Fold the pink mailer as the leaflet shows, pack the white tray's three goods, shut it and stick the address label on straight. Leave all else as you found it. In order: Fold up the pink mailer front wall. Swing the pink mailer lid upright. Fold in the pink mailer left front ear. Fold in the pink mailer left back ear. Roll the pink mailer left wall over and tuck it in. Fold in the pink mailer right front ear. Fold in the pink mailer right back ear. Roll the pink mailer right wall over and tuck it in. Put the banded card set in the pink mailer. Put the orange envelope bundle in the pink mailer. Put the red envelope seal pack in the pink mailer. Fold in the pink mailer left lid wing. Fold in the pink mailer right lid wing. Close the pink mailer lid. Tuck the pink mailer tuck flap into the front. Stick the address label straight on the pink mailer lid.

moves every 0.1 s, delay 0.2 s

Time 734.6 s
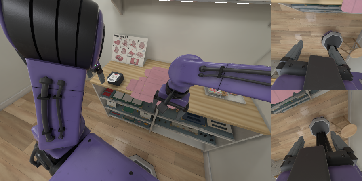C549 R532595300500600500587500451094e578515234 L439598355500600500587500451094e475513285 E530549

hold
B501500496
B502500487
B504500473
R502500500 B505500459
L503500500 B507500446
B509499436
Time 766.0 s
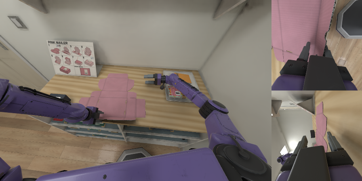C553 R517641387403518518521597513070e594608300 L440655310523594527494529404045e406527269 E492552

L499501501500499500460
L500500500500500500473
L500503497
hold
hold
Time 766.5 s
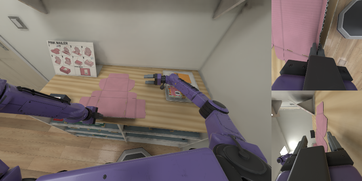C553 R517641387403519518521597513070e594608300 L440654310522593528495530405007e405526269 E492552

L511496497499499496500
L522489496498499492500
L531482495498499489500
L532480496499498489500
L532480496500498489500
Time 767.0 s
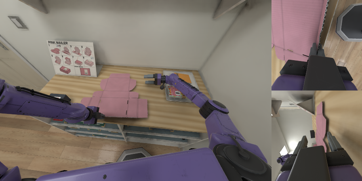C553 R517641387403519518521597513070e594608300 L445652309527592528497529404007e405526268 E492552

L529481496500498489500
L519487498500499491500
L509493499
hold
hold
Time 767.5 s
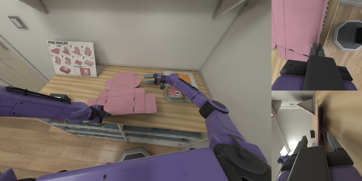C553 R517641387403519518521597513070e594608300 L457644308539587529505529404007e403524264 E492552

hold
hold
R500500500
L500500500499501499500
R500500499
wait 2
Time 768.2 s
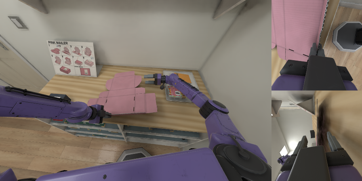C553 R517641387403519518521597513070e594608300 L457644308540587528504529404007e402524263 E492552

R500500500
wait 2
R487501500498498500500
R474502500495496499500
R464503500493495499500
R463503501493495498500e471500514 L500500500500500499500
R463503501494495498500
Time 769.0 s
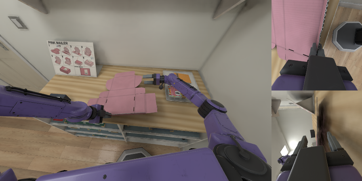C553 R513642387403519516521597511070e591608301 L457644308540587528504528404007e402524264 E492552

R464502500494495498500
R464502500493495498500
R466502500493495498500 L500500499
R476501501
hold
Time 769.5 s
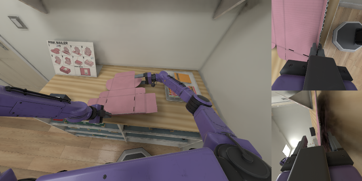C553 R495643387403523504523597502070e573606309 L457644308540587528504529404007e402524263 E492552

hold
L501500500
hold
R500501500500500500460
R499500499500500500460
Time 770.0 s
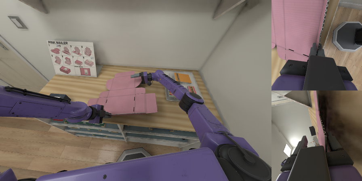C553 R491643387403524501524597500070e569606310 L457644308540587528504529404007e402524263 E492552

R500500499500500500460
R500500500500500500468
hold
hold
R500499500
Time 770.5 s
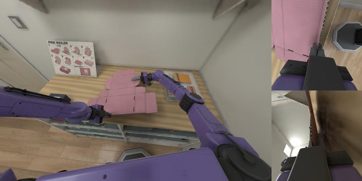C553 R491644387403524501524597500006e569606310 L457644308541587528504529404007e402525263 E492552

hold
L500500500500500501500
hold
hold
hold
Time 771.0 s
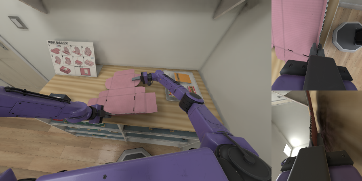C553 R491643387403524501524597500006e570606310 L457644308541587528504529404007e402525263 E492552

R499495499504499500500 L500501500496500501500
R498491499508499500500 L501502501492501502500
R498487499511498500500 L502503502489502503500
R499487499512498501500 L503503502489502503500
R499490498512498502500 L502504502489502503500
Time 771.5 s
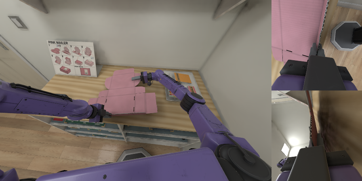C553 R491642387403524502524597506006e571605310 L458644308540589522503523403007e407522265 E492552

R498492497512498503500 L501505501489502504500
R499494497512498503500 L500506501489502504500
R500495497513498503500 L502506502490501504500
R501495496513498503500 L502506502491501503500
R500494495513498502500e507508494 L502505501491501504500
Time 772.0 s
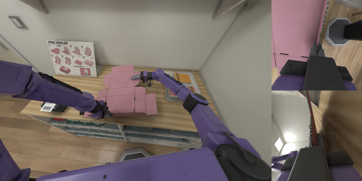C553 R490638386402520503520595525006e575606309 L458646309535593505499506400007e428519271 E492552

R500494493512498502500e508508494 L501505501492501503500
R500493493512498502500 L501505501493501503500
R501494493512498503500 L501505501495501503500
R500494492513498503500 L501505501
R501495491513498502500 L501504501500500503500
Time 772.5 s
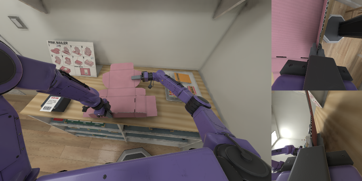C553 R490635384401516504516589543006e578609307 L459649309531595492498492400007e438522275 E492552

R500495491513499502500 L501504501
R500495492513499502500 L501504502503499503500
R501497492513498502500 L501504503505500503500
R501497493513498502500 L501504504507499503500
R501497491513498502500 L501504504509500503500
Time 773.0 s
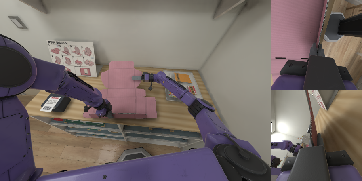C553 R491632381401511506512579560006e582611304 L459652309526596492498492400007e442523277 E492552

R502497489516498503500 L501506504513499503500
R502497486519499503500 L501507505518499503500
R502494483521499502500 L501506505521500502500
R499489483522499500500 L500506506520500501500
R498488484522499500500 L500505509516499500500
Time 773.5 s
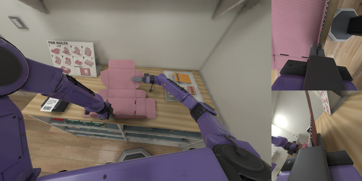C553 R492630377400504507508562578006e585615301 L459654311521597510498510401007e440523276 E492552

R498488484522499500500 L500505511511499500500
R499491482521499500500e516498491 L501505511
R499490480521499500500e518495492 L501505511
R498493479521499499500 L501505510
R498494480521500499500 L501505511
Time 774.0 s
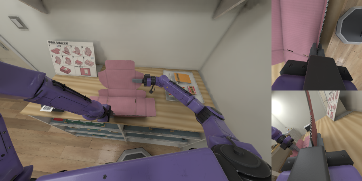C553 R492624368400501507507527596006e594615295 L459654313520594528498529404007e425525277 E492552

R498497480521500499500e513500489 L500505511
R498499479521500500500e512501489 L500505510
R498501477521499500500
R498503475521499500500
R499503476519499500500e511502487 L500505505
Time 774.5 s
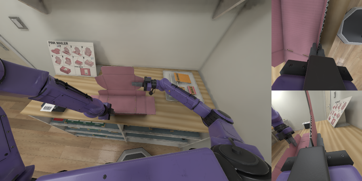C553 R492622359400500508508496600006e600615291 L460654316520594528498529404007e426525278 E492552

R499504480517500500500e510501489
R499503488510500500500
hold
R499501500
R499501501500499500500
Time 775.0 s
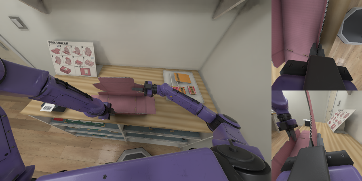C553 R492623349400499507508471595006e605616285 L460654317521594528498529404007e426525278 E492552

hold
hold
hold
L500501501500500500500
hold
hold
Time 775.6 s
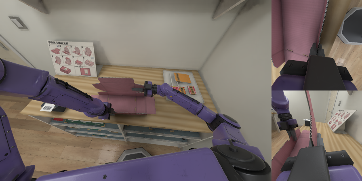C553 R492623349400499507507470595006e605616286 L460654317521594528498529404007e426525278 E492552

L500501501
hold
L500500500
hold
hold
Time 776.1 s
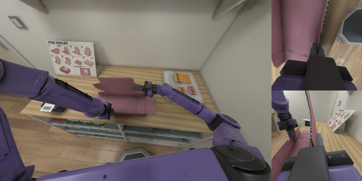C553 R492623349400499507507470595006e605616285 L460654316521594528498529404007e426525277 E492552

hold
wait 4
L500500500500500500523
hold
hold
hold
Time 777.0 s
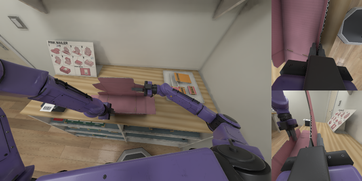C553 R492623349400499507507471595006e605616285 L460654316521594528498529404030e426525277 E492552

L500499500
R500500506495500500500 L500486496498497498500
R500499514488500501500 L499468492495493496500
R500498520483500501500 L498461489492489495500
R500499522482501501500 L498466489490488494496
R500499524481501500500 L495478491488486494500
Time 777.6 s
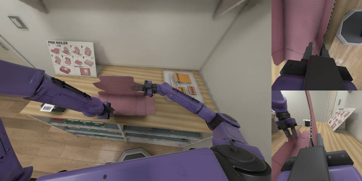C553 R492623351400499506507477597006e604615286 L460649315522594526502527404030e428520272 E492552

R500500524481501500500 L491486492487485493500
R500500518485500500500 L487493492487485493500
L485496492487485493496
R500499503 L485499493487485493500e501502504
L486499494487484493500e501503506
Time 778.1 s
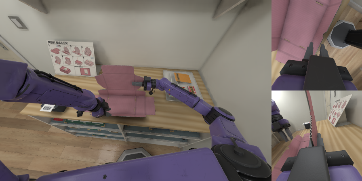C553 R492622361400500507507505600006e600612293 L457639310526595515525508404026e437512262 E492552

L488500494487484493500
L488500495487485493495
L488500495487485493500
L487500495487485493500
L487499495487484493500
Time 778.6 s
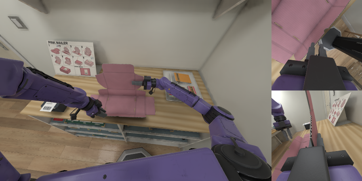C553 R492622362400500507507507599006e599612293 L450638308535594503548485413017e436514264 E492552

L488500494487485493495
L488499495487485493500
L488499495487485493500
L488499495487484493500e488507507
L488499496487484493497e488508507
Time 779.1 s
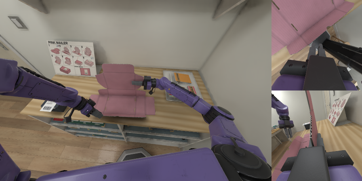C553 R492622362400500507507507599006e600612293 L445638305546589494564463432012e431516268 E492552

L488500495487485493500
L488499496487485493500
L488499496487485493500
L487499496488485493500
L487500496487485493500
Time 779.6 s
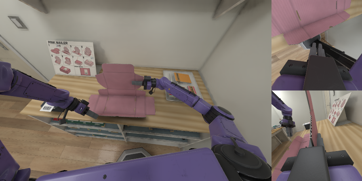C553 R492622362400500507507507599006e600612293 L439637303558581490572444459008e424520270 E492552

L485502495487484493492
L487505497487484493500
L489509497488485493500e482515508
L493514499490488494500
L496521500493491496500
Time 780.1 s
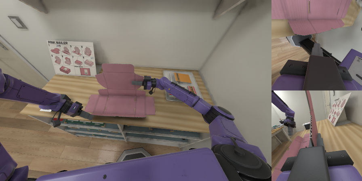C553 R492622362400500507507507599006e600612293 L433638301569572490571430490000e415524272 E492552

L500534503496495498500
L502547504e489537524
L498540511
L492519522
L487499530
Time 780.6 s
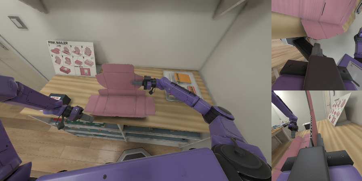C553 R492622362400500507507507600006e600612294 L432650302574566491567426507000e408536280 E492552

L486492533
L492489535
L500487538e507505507
L512486538
L522487534
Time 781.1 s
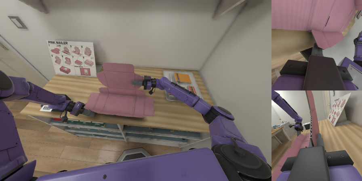C553 R492622362400500507507507600006e600612294 L427653314574566491567426507000e406543283 E492552

L531490527
L537493519
L538496510
L537498503e519493503
L534501494
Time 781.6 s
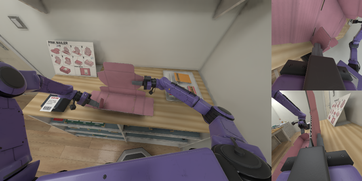C553 R492622362400500507507506600006e600612293 L437648328574567491567426507000e412543286 E492552

L532504488
L523504487
L512503492
hold
hold
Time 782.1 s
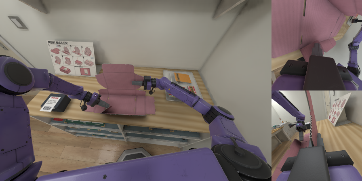C553 R492622362400500507507507600006e599612293 L452648326574567492567426507000e419540287 E492552

L500500500
hold
L503501496
L509504488
L512506483
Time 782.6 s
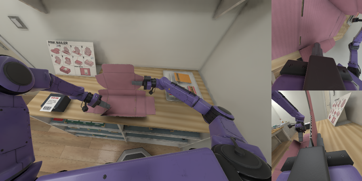C553 R492622362400500507507507600006e600612293 L453649326574566492567426507000e419540287 E492552

L509504487
L497500498
L477495513e495504501
L460493525501500500500
L452494531504500500500
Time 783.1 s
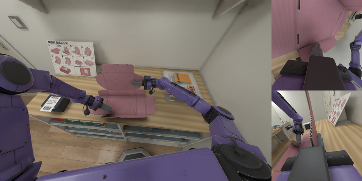C553 R492622362400501507507507600006e599612294 L456650321574567492567426507000e420539287 E492552

L451496533508500500500
L453500534514500500500
L455503536519500500500e476519499
L457505536521500499500e476521498
L459505538521500499500e479525500
